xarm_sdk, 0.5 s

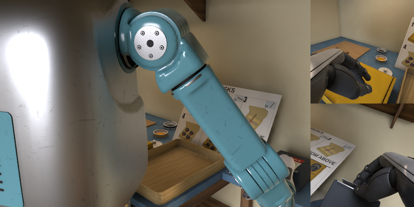R 482 -499 83, 89 -3 -45, 43 -25 87, 0, tips 15 41 124, 23 52 125, 7 54 125. L 501 103 151, 32 -62 -71, -91 -40 -6, 6, tips 15 -36 125, 24 -57 126, 6 -57 125. Base. Camera -466 -394 571, 91 30 -29, 30 -95 -3
right.set_servo_cartesian([481.8, -499.4, 82.7, 117.5, -12.1, 82.0])
right.set_gripper_position(0)
right.move_thumb(15.2, 40.8, 123.8)
right.move_index(23.4, 51.7, 124.8)
right.move_middle(7.2, 53.9, 125.4)
left.set_servo_cartesian([500.6, 103.3, 151.4, -175.1, -44.5, -69.5])
left.set_gripper_position(53)
left.move_thumb(14.6, -36.2, 124.7)
left.move_index(24.0, -57.4, 125.7)
left.move_middle(6.1, -57.2, 125.1)
base.move(0.0, 0.0, 0.0)

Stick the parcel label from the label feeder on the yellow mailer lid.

right.set_servo_cartesian([473.8, -494.6, 124.6, 117.8, -12.2, 82.0])
right.move_thumb(16.1, 51.7, 119.9)
right.move_index(22.2, 46.9, 122.8)
right.move_middle(5.6, 46.7, 122.3)
left.set_servo_cartesian([500.5, 103.2, 151.5, -175.1, -44.5, -69.5])
left.set_gripper_position(56)
left.move_thumb(14.7, -35.9, 124.8)
left.move_index(24.1, -57.5, 125.8)
left.move_middle(6.1, -57.4, 125.2)
base.move(0.0, 0.2, 0.0)
